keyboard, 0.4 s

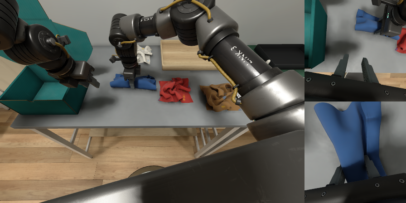R -99 497 465, 0 100 0, 8 0 100, 42. L -227 349 322, 13 93 33, 99 -10 -13, 34. Base. Head -14 55. Camera 514, 0 82 57, 100 0 0

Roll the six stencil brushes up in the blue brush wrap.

R> d1 r20 x9
